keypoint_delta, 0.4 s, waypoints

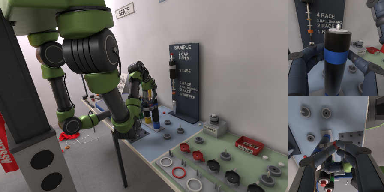R -3 377 910, 0 100 0, -83 0 -56, 1, tips 0 -10 145, 12 8 147, -12 8 147. L 18 433 984, 97 0 24, 24 1 -97, 41, tips 0 29 144, 12 -29 145, -12 -29 146. Base. Camera 624, -4 34 94, 99 12 0

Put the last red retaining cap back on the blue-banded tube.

R522438570497500498505500502t500511495i500490496m500489495 L500501499496498516503499487t500461481i500531489m500532489 B500500500
